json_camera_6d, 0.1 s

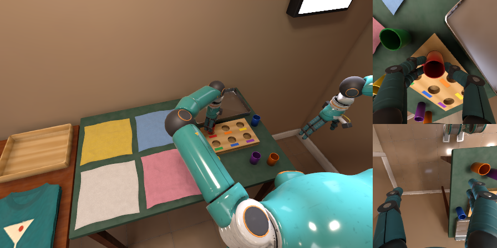R 567 30 842, 1 66 75, -97 20 -16, 126, tips 0 -75 146, 12 74 147, -12 74 147. L 127 9 1000, 1 66 75, 49 -65 58, 32, tips 0 25 145, 12 -24 147, -12 -24 147. Base. Camera 1685, -1 -66 -75
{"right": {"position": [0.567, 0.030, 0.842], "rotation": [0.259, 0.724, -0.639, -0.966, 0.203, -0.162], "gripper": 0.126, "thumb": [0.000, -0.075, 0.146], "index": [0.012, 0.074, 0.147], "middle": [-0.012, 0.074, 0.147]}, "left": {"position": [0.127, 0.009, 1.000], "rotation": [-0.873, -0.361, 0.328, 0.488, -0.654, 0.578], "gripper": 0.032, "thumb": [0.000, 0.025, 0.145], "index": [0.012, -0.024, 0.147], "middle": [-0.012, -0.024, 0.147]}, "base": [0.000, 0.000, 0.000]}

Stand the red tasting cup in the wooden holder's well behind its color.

{"right": {"position": [0.567, 0.030, 0.842], "rotation": [0.259, 0.724, -0.639, -0.966, 0.203, -0.162], "gripper": 0.126, "thumb": [0.000, -0.075, 0.146], "index": [0.012, 0.074, 0.147], "middle": [-0.012, 0.074, 0.147]}, "left": {"position": [0.128, 0.012, 1.004], "rotation": [-0.873, -0.362, 0.328, 0.488, -0.654, 0.578], "gripper": 0.017, "thumb": [0.000, 0.016, 0.143], "index": [0.012, -0.017, 0.145], "middle": [-0.012, -0.016, 0.145]}, "base": [0.000, 0.000, 0.000]}
